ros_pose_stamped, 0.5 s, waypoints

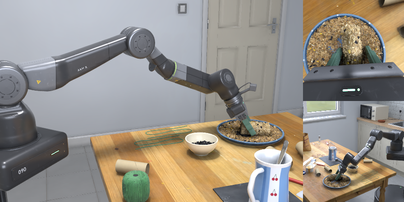R 651 619 41, 51 17 -84, 31 -95 0, 67. Camera 899 -644 534, -46 84 -29, 88 47 -2
pose: {position: {x: 0.6508, y: 0.6191, z: 0.0411}, orientation: {x: -0.948, y: -0.148, z: -0.277, w: 0.045}}
gripper: {position: 0.0669}

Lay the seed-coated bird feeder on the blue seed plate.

pose: {position: {x: 0.6440, y: 0.6173, z: 0.0596}, orientation: {x: -0.949, y: -0.147, z: -0.277, w: 0.045}}
gripper: {position: 0.0723}
